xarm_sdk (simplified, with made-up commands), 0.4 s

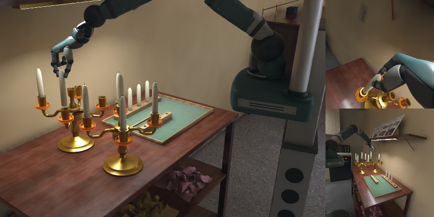R 728 294 1114, -2 22 -98, 100 9 0, 5, tips 15 32 124, 16 60 125, 6 45 64. Base. Camera -34 1277 1503, 33 -86 -40, -93 -36 2
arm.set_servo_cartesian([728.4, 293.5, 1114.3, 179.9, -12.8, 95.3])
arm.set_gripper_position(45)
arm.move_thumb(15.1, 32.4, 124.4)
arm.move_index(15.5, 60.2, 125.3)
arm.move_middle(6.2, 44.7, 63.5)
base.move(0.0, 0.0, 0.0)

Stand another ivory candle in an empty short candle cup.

arm.set_servo_cartesian([728.6, 292.8, 1108.6, 179.9, -12.9, 95.4])
arm.set_gripper_position(0)
arm.move_thumb(16.1, 43.2, 121.5)
arm.move_index(17.0, 49.6, 121.7)
arm.move_middle(6.1, 44.7, 63.4)
